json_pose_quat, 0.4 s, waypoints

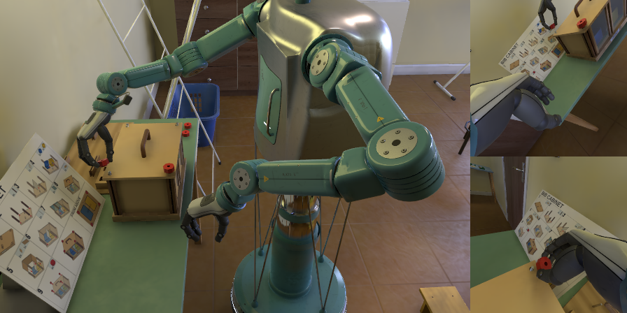R 602 -16 947, -18 37 -91, 90 43 -1, 23, tips 15 26 124, 24 65 125, 6 63 126. L 352 320 933, 0 1 -100, -91 42 1, 34, tips 15 -22 124, 24 -71 125, 6 -71 126. Base. Camera 420 961 1597, -17 -80 -57, -98 21 -1
{"right": {"position": [0.602, -0.016, 0.947], "rotation": [0.180, -0.524, -0.825, -0.110], "gripper": 0.023, "thumb": [0.015, 0.026, 0.124], "index": [0.024, 0.065, 0.125], "middle": [0.006, 0.063, 0.126]}, "left": {"position": [0.352, 0.320, 0.933], "rotation": [0.000, 0.538, -0.843, -0.004], "gripper": 0.034, "thumb": [0.015, -0.022, 0.124], "index": [0.024, -0.071, 0.125], "middle": [0.006, -0.071, 0.126]}, "base": [0.000, 0.000, 0.000]}

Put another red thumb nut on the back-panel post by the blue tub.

{"right": {"position": [0.602, -0.016, 0.946], "rotation": [0.178, -0.527, -0.824, -0.112], "gripper": 0.008, "thumb": [0.017, 0.044, 0.119], "index": [0.023, 0.056, 0.122], "middle": [0.006, 0.054, 0.121]}, "left": {"position": [0.351, 0.320, 0.933], "gripper": 0.033, "index": [0.024, -0.070, 0.126]}}
